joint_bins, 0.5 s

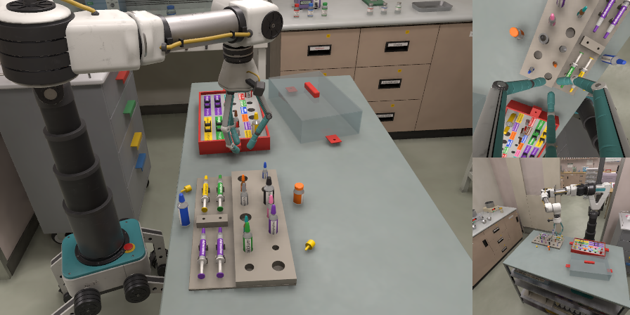R joints 71 86 -77 103 -92 85 39, 405 -453 132, 0 1 -100, -93 37 1, 25, tips 0 -19 200, 16 9 199, -17 9 200. Torso joints 462. Base. Camera 151 -1183 629, 26 78 -57, 94 -34 -4

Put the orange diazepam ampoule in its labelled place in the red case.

114 127 121 120 124 108 123 36 128 128 128 128 128 128 128 128 128 128 128 128 128
